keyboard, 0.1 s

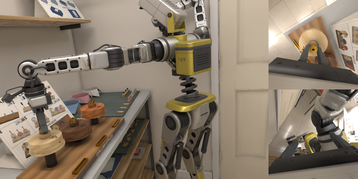R 287 75 1395, 61 64 -46, 24 -70 -67, 110. L -358 284 688, 0 100 0, -55 0 83, 28. Base. Camera 467, -3 26 97, 99 11 0

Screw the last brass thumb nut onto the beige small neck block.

L> x28
